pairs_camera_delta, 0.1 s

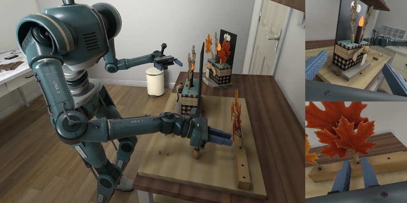R 250 126 654, 96 25 -10, -22 51 -83, 22. L 99 -192 1072, 34 45 -83, -94 23 -26, 110. Base. Camera 545, -7 -86 -50

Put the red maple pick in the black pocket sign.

R: position x=+21 y=+6 z=+0 | L: position x=+0 y=+0 z=+0 | base forward=+0 left=+0 turn_left=+0.0
